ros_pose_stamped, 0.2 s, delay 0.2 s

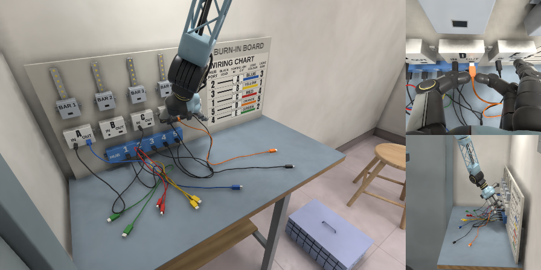R 850 298 159, 64 4 -77, 16 -98 8, 7, tips 0 -18 159, 30 95 176, 0 13 160, -30 102 174. Camera 146 392 505, 83 -22 -51, -27 -96 -3
pose: {position: {x: 0.8496, y: 0.2981, z: 0.1593}, orientation: {x: 0.936, y: 0.089, z: 0.342, w: 0.010}}
gripper: {position: 0.0073}
thumb: {thumb_x: 0.0000, thumb_y: -0.0175, thumb_z: 0.1588}
index: {index_x: 0.0303, index_y: 0.0948, index_z: 0.1762}
middle: {middle_x: 0.0000, middle_y: 0.0131, middle_z: 0.1605}
ring: {ring_x: -0.0303, ring_y: 0.1019, ring_z: 0.1740}

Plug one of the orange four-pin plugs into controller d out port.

pose: {position: {x: 0.8568, y: 0.3002, z: 0.1597}, orientation: {x: 0.936, y: 0.083, z: 0.341, w: 0.021}}
gripper: {position: 0.0000}
thumb: {thumb_x: 0.0000, thumb_y: -0.0055, thumb_z: 0.1517}
index: {index_x: 0.0303, index_y: 0.0947, index_z: 0.1762}
middle: {middle_x: 0.0000, middle_y: -0.0059, middle_z: 0.1493}
ring: {ring_x: -0.0303, ring_y: 0.1078, ring_z: 0.1697}
